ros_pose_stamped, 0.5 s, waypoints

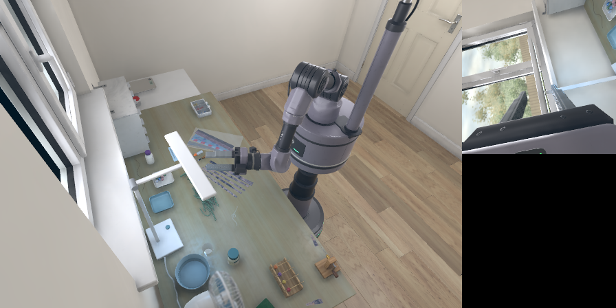R 641 84 463, 90 -43 1, 1 0 -100, 59. Camera 863 742 1261, -29 -61 -74, -90 43 0
pose: {position: {x: 0.6406, y: 0.0836, z: 0.4626}, orientation: {x: -0.374, y: 0.595, z: -0.601, w: 0.382}}
gripper: {position: 0.0590}

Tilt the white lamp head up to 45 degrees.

pose: {position: {x: 0.6780, y: 0.0659, z: 0.4632}, orientation: {x: -0.374, y: 0.595, z: -0.601, w: 0.382}}
gripper: {position: 0.0330}
